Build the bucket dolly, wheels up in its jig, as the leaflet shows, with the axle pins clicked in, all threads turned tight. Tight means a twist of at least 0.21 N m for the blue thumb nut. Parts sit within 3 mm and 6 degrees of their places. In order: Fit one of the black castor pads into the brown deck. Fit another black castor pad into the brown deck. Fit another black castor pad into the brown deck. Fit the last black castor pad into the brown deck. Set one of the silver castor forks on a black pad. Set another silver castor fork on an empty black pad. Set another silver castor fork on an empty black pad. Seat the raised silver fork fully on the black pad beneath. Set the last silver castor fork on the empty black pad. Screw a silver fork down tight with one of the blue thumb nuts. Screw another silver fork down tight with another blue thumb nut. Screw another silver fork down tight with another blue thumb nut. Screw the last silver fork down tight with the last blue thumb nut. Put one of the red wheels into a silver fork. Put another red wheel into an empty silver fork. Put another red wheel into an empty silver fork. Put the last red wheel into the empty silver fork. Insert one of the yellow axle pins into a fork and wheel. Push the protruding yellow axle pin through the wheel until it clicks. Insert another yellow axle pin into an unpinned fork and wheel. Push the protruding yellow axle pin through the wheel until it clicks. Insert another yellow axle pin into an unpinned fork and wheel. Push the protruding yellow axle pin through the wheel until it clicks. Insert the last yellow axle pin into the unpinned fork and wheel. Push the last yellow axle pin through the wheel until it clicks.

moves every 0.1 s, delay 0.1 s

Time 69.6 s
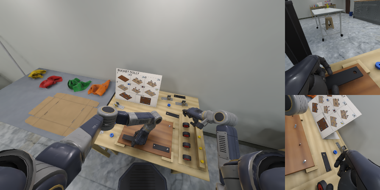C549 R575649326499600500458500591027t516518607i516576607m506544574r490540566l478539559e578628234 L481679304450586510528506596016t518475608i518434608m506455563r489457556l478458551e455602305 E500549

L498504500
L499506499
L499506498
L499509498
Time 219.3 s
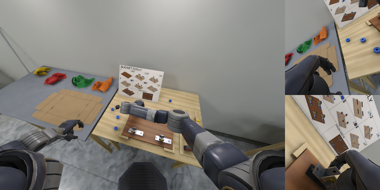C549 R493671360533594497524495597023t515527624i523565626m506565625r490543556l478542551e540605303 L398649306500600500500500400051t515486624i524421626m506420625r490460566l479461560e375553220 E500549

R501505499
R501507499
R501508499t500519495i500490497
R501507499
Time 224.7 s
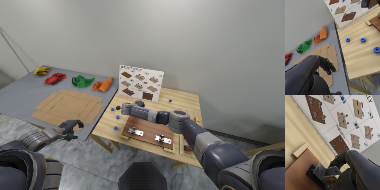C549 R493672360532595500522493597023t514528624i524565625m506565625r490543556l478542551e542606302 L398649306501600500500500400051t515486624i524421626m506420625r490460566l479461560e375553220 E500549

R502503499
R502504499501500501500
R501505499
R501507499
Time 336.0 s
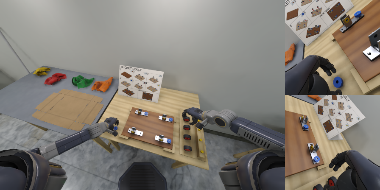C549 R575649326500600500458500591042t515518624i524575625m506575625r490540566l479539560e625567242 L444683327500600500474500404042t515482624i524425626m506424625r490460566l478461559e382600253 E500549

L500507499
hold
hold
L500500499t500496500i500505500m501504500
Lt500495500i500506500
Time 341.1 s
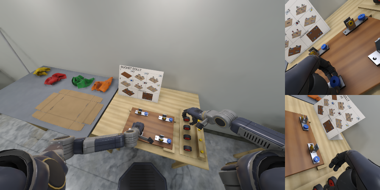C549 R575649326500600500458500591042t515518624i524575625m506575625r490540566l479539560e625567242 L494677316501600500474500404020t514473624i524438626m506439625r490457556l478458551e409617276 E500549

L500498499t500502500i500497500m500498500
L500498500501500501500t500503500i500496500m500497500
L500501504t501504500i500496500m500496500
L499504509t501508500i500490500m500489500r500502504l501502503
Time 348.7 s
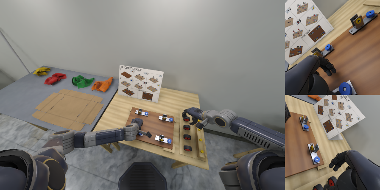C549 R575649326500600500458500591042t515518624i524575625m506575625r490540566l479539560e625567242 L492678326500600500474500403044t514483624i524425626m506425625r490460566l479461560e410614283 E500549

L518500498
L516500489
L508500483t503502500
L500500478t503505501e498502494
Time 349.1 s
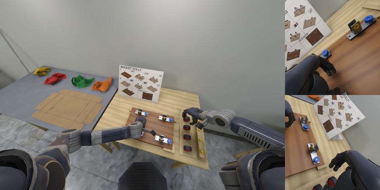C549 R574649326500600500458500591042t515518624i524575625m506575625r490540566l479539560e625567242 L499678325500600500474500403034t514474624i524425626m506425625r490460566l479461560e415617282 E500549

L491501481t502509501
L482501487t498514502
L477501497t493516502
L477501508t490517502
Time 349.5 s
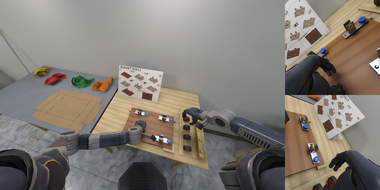C549 R574649326500600500458500591042t515518624i524575625m506575625r490540566l479539560e624567242 L496678319501600500474501403033t527473623i524425626m506425625r490460566l479461560e409615280 E500549

L483502516t488516501
L489503521t482514501
L497503519
L504503514t476500500e512500512
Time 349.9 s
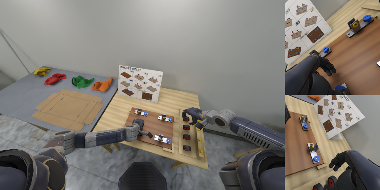C549 R574649327500600501458499591042t515518624i524575625m506575625r490540566l479539560e624567243 L494678324502600499475500403054t535494624i524425626m506425625r490460566l479461560e410615283 E500549

L508502505t474492500
L508501497t477485500
L503501490t478481499
L496501485t480479497
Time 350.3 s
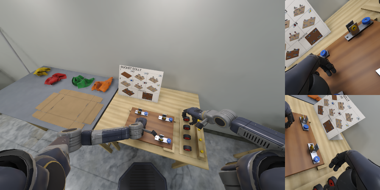C549 R574649327500600501458500591042t515518624i524575625m506575625r490540566l479539560e624567243 L500678324501600499475499403056t517496624i524425626m506425625r490460566l479461560e415616284 E500549

L487501487t484480496
L479501492t487486496
L479501494t487493497
L483501493t484499498
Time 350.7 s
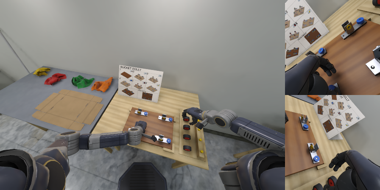C549 R574649326500600500458499591042t515518624i524575625m506575625r490540566l479539560e624567242 L497678317502600500474500403032t516472622i524425626m506425625r490460566l479461560e410616280 E500549

L486501495501489502500t482505499
L490500499500474501500t483507500e520520483
L497499500500466500500t491504500e534527478
L500500499500464500500t509506502
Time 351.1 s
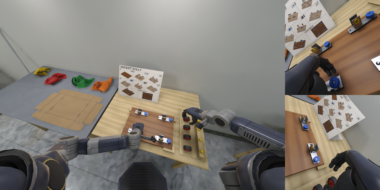C549 R574649326500600501458500591042t515518624i524575625m506575625r490540566l479539560e625567242 L495678316501600500499500400037t500476622i524425626m506425625r490460566l479461560e419624273 E500549

L500501497500474501500t514504502
L499500497500489501500t514503502
hold
hold
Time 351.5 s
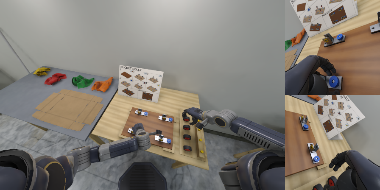C549 R574649326500600500458500591042t515518624i524575625m506575625r490540566l479539560e624567242 L494678315500600500529500404042t513482624i524425626m506425625r490460566l479461560e425628268 E500549

Lt501500500
L500500499
Lt500494500i500506500m500504501
L500500498500501500500
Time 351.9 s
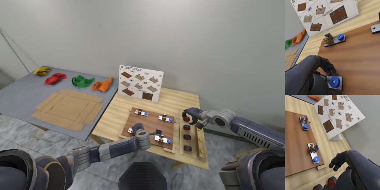C549 R574649326500600500458500591042t515518624i524575625m506575625r490540566l479539560e625567242 L494678315500600500529500404042t515482625i524425626m506425625r490460566l479461560e426628268 E500549

L499500499500502500500t500494500i500506500m500505500
L499500499t500495500i500506500m500506500
L499500499500502500500t500495500i500506500m500506500
L500500499500503500500t500495500i500506500m500506500
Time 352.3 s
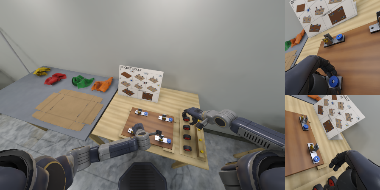C549 R574649326500600500458500591042t515518624i524575625m506575625r490540566l479539560e625567242 L494678315500600500527500404026t515474625i524434626m506432626r490460566l479461560e425628268 E500549

L500500499500503500500t500497500i500501500m500501500
L500500498500503500500t501489497i499505498m500505498r500500499l500500499
L499500498500504499500t502476492i498512496m500511495r500500497l500500497
L499500499500504499500t504466485i498518493m499517492
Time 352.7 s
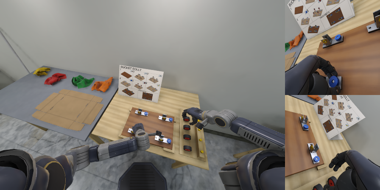C549 R574649326500600500458500591042t515518624i524575625m506575625r490540566l479539560e625567242 L495678315500600500523500403022t515471625i524436626m506434626r490460565l479461559e424627269 E500549

L500500499500505500500i498518493m499518492r500500497l501500497
L500500499501511500500t502467485i497518493m499518492r500500497
L499499500501516500500t501468486m500519492l501499498
L499499500500518500500i497516495r500500497l500499498
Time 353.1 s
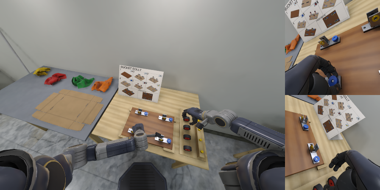C549 R574649326500600501458500591042t515518624i524575625m506575625r490540566l479539560e625567242 L495679315500600501510501400017t519469624i524439625m504435625r490460561l479460556e419624272 E500549

L499499499500519500500e480483517
L499499499500519500500t497468485i497516494m501517492r500499497l500500498
L500500499500519499500
L501500498499519499500t495468486i496517493r500499498l500499498
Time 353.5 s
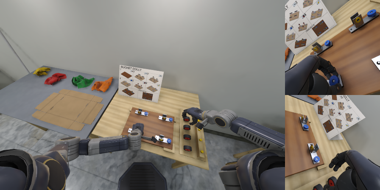C549 R575649326500600500458500591042t515518624i524575625m506575625r490540566l479539560e625567242 L494679315500600501482501402017t521469624i525438625m504437625r490460558l479460553e411617278 E500549

L500499498499519500500
L500499498500519500500t493469486r500499499
L499499498500519500500
L499499498500519500500t491469486r500499499
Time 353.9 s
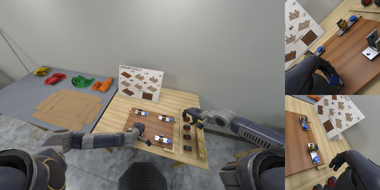C549 R574649326500600500458500591042t515518624i524575625m506575625r490540566l479539560e625567242 L494679315500600500456500410016t522468624i523438625m504437625r490459557l478459552e405609284 E500549

L499499498500518500500e492475519
L499499498500518500500t490469486r499499499
L499499498500517500500
L499499498500510500500t488470486
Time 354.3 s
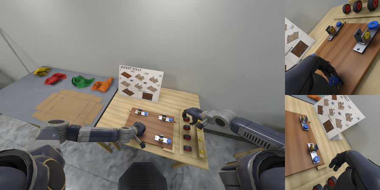C549 R575649326500600500458500591042t515518624i524575625m506575625r490540566l479539560e625567242 L494679314500600500433500425015t522468624i523438625m504437625r490458556l478459551e402600291 E500549

hold
hold
Lt487470486r500499500
Lt493480492i499510496m501512495
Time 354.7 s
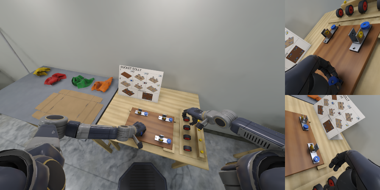C549 R574649326500600500458500591042t515518624i524575625m506575625r490540566l479539560e625567242 L495679314500600500430500429014t520467623i523440625m504436625r489458556l478459551e402599292 E500549

Lt499496499i500501500m501504499r500500499
L497498501500495500500t502502500i500496501m500501500r500501500
L498498500500477500500t501503500i500495501m500499500e505528478
L498499500500461500500t500504500i499495500m500498499
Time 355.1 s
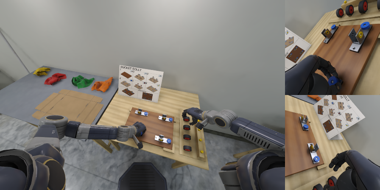C549 R574649326500600500458500591042t515518624i524575625m506575625r490540566l479539560e625567242 L494679314500600500435500424018t522469624i524438625m503434626r490458556l478459551e403604288 E500549

L499499500501455500500t499506500i499495500m500496499r500500501l500500501e528551462
L499499500501454500500t496508500i500492500m501492499r500500503
L500500500500453500500t495507500m502493500r500501503l501502505
L499500499500459500500t495504501m502497501r500502507l500501503e546532469
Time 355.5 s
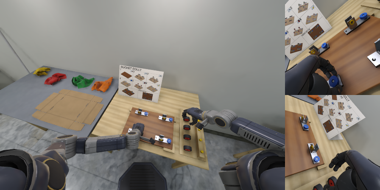C549 R575649326500600501458500591042t515518624i524575625m506575625r490540566l479539560e625567242 L495678315501600500496500400033t519476624i524430625m504427625r490458558l478459552e418624271 E500549

L498501497500476501500m502501501l501503504
Ll501501503
Lr500500502
Lr500500502l500500502
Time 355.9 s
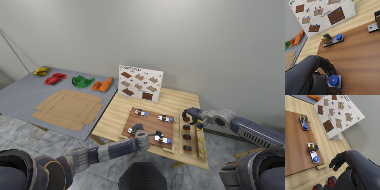C549 R574649326500600500458500591042t515518624i524575625m506575625r490540566l479539560e624567242 L494678315500600500526500403037t516479625i524427625m506427626r490460564l479461558e425628267 E500549

Lt499494500i500505500m500506500l500500502
L499500501500502500500
L499500502500503500500t500494500i500505500m500506500
L498499501500503500500t500494500i500505500m500506500
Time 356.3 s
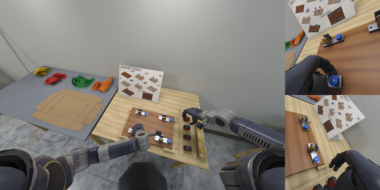C549 R574649326500600500458500591042t515518624i524575625m506575625r490540566l479539560e625567242 L494678315500600500524500403027t515474625i524432625m506432626r490460566l479461560e424628268 E500549

L499499499500504500500t500495500i500505500m500506500
L499500499501504500500t500500499i500505500m500501499
L499500499500503500500i500505500
L499500499500503500500t500487497i499504499m500507498r500499499l500500499
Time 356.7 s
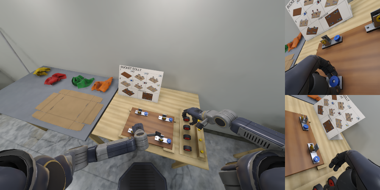C549 R574649326500600500458500591042t515518624i524575625m506575625r490540566l479539560e625567242 L494678315500600501519501402023t515473625i524436626m506435626r490460566l479461560e423627269 E500549

L499500499500505499500t502474492i498509496m499513495r500500497l501499498
L499500498500511499500t502471490i498511495m499514495l501499497
L499500499500516500500t502471489i498512495m499514494r500500497
L499500499500518500500t501470488i498514495m500515493r500500497l501500498
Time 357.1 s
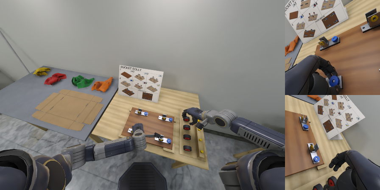C549 R574649326500600501458500591042t515518624i524575625m506575625r490540566l479539560e625567242 L494678315500600500507500400019t518470624i524436625m506436625r490460563l479460557e417624272 E500549

L499500499500518500500t499467486i498516494m500516493r500500497l500500498
L500499499500518500500t498465485i498518494m500516493r500500497l500500498
L500499498500518500500t496465485r500500497l500500498
L500500498500518499500t493465485r500499497l500499498e484481516
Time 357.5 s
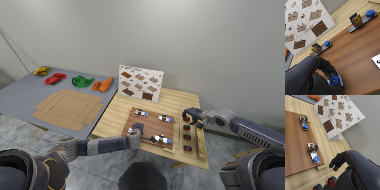C549 R575649326500600500458500591042t515518624i524575625m506575625r490540566l479539560e625567242 L494679315499600500480500402018t523470624i524436625m505439625r490460560l479460554e410617277 E500549

L501500498500518499500i497519493l500499498
L500499498500518500500t490466485r500499498l500499498
L500499498500519500500t488467485r500499499
L500500498500519500500
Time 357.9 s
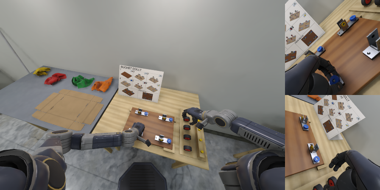C549 R575649326500600500458500591042t515518624i524575625m506575625r490540566l479539560e625567242 L494678315500600501455500410016t525468624i524436625m504438625r490459557l478459552e404609283 E500549

L500499498500519500500t486468485r500499499l500499499
L500499498500519500500
L501499498500516499500t485468484r499499499
L502499497500509499500
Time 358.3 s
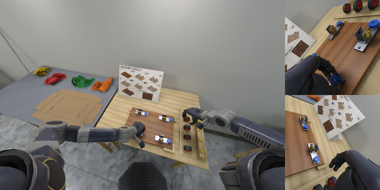C549 R575649326500600500458500591042t515518624i524575625m506575625r490540566l479539560e625567242 L493678315500600501434500425016t521468624i524434626m504439625r490458556l478458551e402600290 E500549

L502499497500504500500
hold
Lt487468485i497522492m501513494r500499500
Lt493477492i498514496m501508497
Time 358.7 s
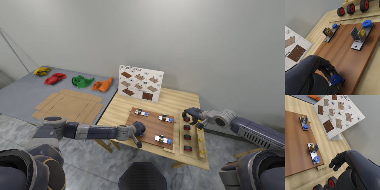C549 R575649326500600500458500591042t515518624i524575625m506575625r490540566l479539560e625567242 L493678315500600501430500428016t521468624i524434626m504440625r490458556l478458551e401599290 E500549

Lt498495498i499503499m500502499r500500499
L503498497499496499500t500501500i499499500m500499500r500501500
L503499496499480499500t500502500i500498500m500498500e507525482
L502499496500465500500t499503500i500497500m500496500e516543468
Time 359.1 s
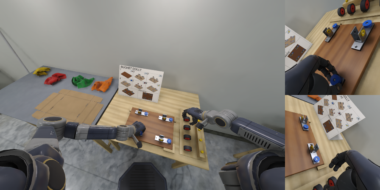C549 R575649326500600500458500591042t515518624i524575625m506575625r490540566l479539560e625567242 L493678315500600500435500424020t521471624i524432626m504439625r490458556l478458551e402604287 E500549

L502499497500458500500t499505500i500495500m500494500r500500501l500500501e527549464
L501499499500456500500t497509500i500493500m501490500r500502503l500502504
L500499500501456500500t496507500i500497500m501491500r500501506l500501503
L498500500501461501500t496504500m503494500r500501504l501502505
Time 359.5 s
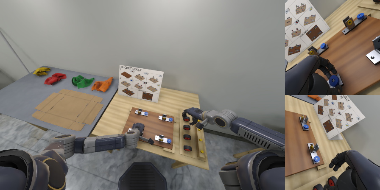C549 R575649326500600501458500591042t515518624i524575625m506575625r490540566l479539560e625567242 L494678315501600500491500400035t519478624i524426626m504429625r490459558l478459553e416623272 E500549

L497501499500477501500m502499500r500500503l501500503
Lm501501500r500500502l500499503
L497500500501498500500r500500502l500500502
Lt499499500m500501500r500500502
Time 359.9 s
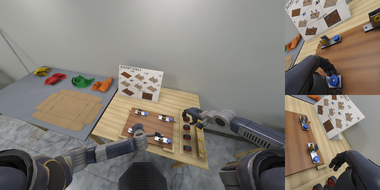C549 R574649326500600500458500591042t515518624i524575625m506575625r490540566l479539560e625567242 L494678315500600500518500402039t516480624i524426626m506426625r490460563l478459557e422628267 E500549

Lr500500502
L499499499t499495500i500507500m500505500r500500503l501501502
L500499500500501500500t500495500r500500502
L501499501500503500500t500495500i500507499m500505500
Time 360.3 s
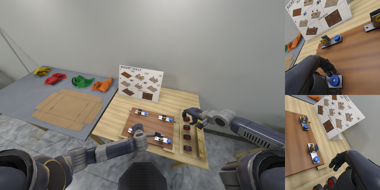C549 R574649326500600500458500591042t515518624i524575625m506575625r490540566l479539560e625567242 L494678315500600501519501402032t515477624i524430626m506429625r490460566l479461559e422628267 E500549

L500500500500504500500t500496500i500507499m500505500
L499500499500504500500t500496500i500506500m500505500
L499500499500503500500t500496500i500505500m500501500
L499500499500503500500t500498499i499501499m500502499
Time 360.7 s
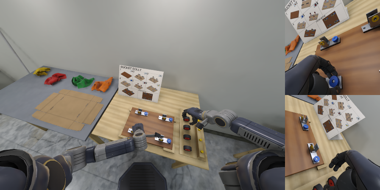C549 R574649326500600500458500591042t515518624i524575625m506575625r490540566l479539560e625567242 L494678315500600501513501401022t515473625i524437626m506434626r490460566l479461560e421627268 E500549

L499500498500503500500t501485495i498507497m500508496r500500498l500500498
L499500499500505500500t503472490i497513495m500514494r500500497
L499500499500512500500t503467486i497518494m499517493r500500497l501500497e486489512
L498499499500517500500r500500497l501499497
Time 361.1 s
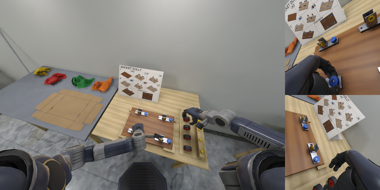C549 R574649326500600500458500591042t515518624i524575625m506575625r490540566l479539560e625567242 L494678315500600500506500400019t516470624i523438625m506435625r490460564l479461558e417624271 E500549

L498499499500519500500r500500497
L499499498500519500500i498518493r500500497l500500498
L499499498500519500500t498469487r500500497l500500498
L500499498500519500500
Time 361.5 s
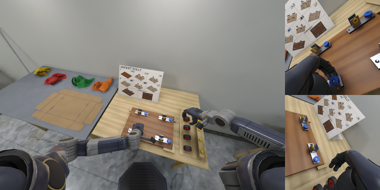C549 R575649326500600500458500591042t515518624i524575625m506575625r490540566l479539560e625567242 L494678315499600501478501402017t521469624i524437626m505437624r490460560l479460555e409617277 E500549

L500499497500520499500t493469486m501513494r500499497l500499498
L500499497499520499500
L499499498499520500500t491471487l500499498e488476520
L500499498500520500500t489472487r500499499
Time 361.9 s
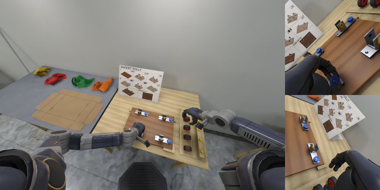C549 R575649326500600500458500591042t515518624i524575625m506575625r490540566l479539560e625567242 L494679315500600500451500413014t525467623i526438625m505438624r490459557l478459553e404608283 E500549

L500499497500520500500t486472488l500499499
L500499497500518500500e496474521
Lt484473487r499499499l500499499
L500499497500504499500
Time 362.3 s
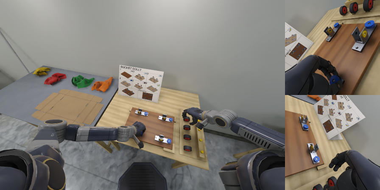C549 R575649326500600500458500591042t515518624i524575625m506575625r490540566l479539560e625567242 L494678315500600501431500428013t526466623i525438625m504438624r490458557l478458551e401600290 E500549

Lt482473487r500499499
hold
Rt500494500i500506500m501507500 Lt488482493i497512496m501509496
Rt500490500i500510500m501510500 Lt497496499i499503499m500502499
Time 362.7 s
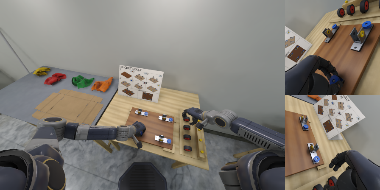C549 R575649326500600500458500591044t515517624i524577625m506577625r490540566l479539560e625567242 L494678315500600501430501428014t526466623i525437625m504437624r490457556l478458551e401600290 E500549

Lt500501500i500499500m500499500r499500500
Rm500504500 Lt500502500i500498500m500498500
Lt499504500i500498500m501496500
Lt497507500i500496499m501494500r500501501l500501501
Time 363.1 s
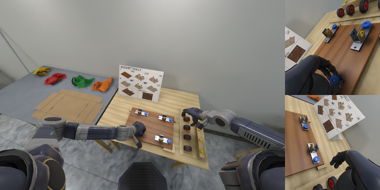C549 R575649326500600500458500591061t515509624i524585625m507585625r490540566l479539560e625567242 L494678315500600501430501429019t528468623i525434626m504435625r489458556l478458551e401599290 E500549

Lt492514501i500489499m501487500r501503503l500502503
Lt491511501i499491500m502488500r500502506l501503504
Lt492507501m502494500l501501505
Li499500500m501501500r500500503
